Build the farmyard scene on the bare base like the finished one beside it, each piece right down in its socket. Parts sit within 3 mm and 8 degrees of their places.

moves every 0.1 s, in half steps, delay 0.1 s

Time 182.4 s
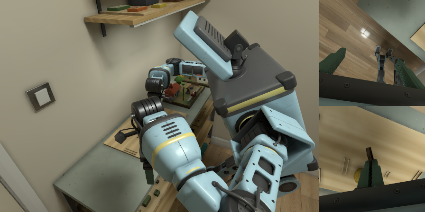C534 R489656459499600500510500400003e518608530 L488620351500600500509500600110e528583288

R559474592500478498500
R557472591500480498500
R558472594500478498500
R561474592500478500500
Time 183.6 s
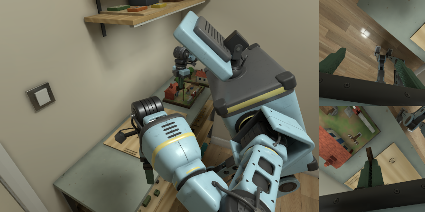C534 R528638519499600500555500417003e589600564 L488620351500600500509500600110e528584288

R565486591500478498500
R564504587500478500500
R567520585502478500500
R568530582502478500500
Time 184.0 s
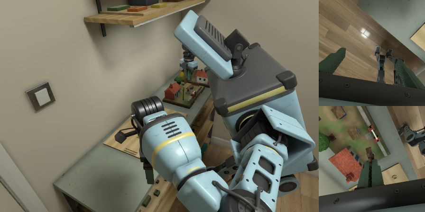C534 R543636538500600499568500427003e615600559 L488620351500600500509500600110e528583288

R568534582500478500500e582490453
R568536580500478498500
R569536578502480499500
R567544577502480500500
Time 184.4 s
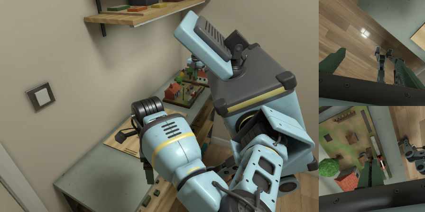C534 R558643556500600499579500439003e633599549 L488620351500600500509500600110e528583288

R561552569500480500500e537510470
R537566541e516516486
R513578514502496500500e508514494
R500570502e498508501
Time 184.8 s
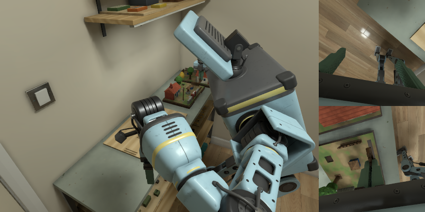C534 R570655570500600499586500449003e641600543 L488620351500600500509500600110e528583288

R498552500e495510503
R499528498500500500500
hold
R500500500
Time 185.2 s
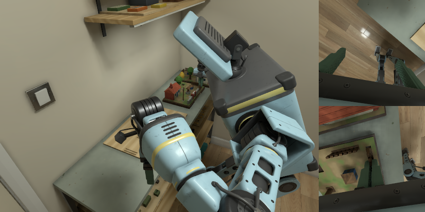C534 R570667570500600500586500449003e641602543 L488620351500600500509500600110e527584288

R500500500
hold
R500502500
R500506500
R500508500
R500508500
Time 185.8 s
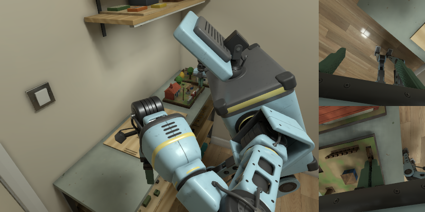C534 R570667570500600500586500449003e641602543 L488620351500600500509500600110e527584288

R500508500
R500510500
R500512500
R500514500
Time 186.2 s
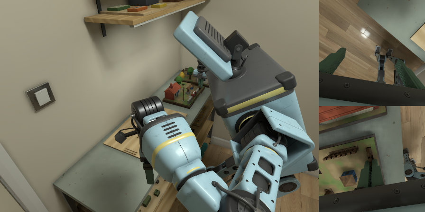C534 R570669570500600500586500449003e641602543 L488620351500600500509500600110e527584288

R500516500
hold
hold
hold
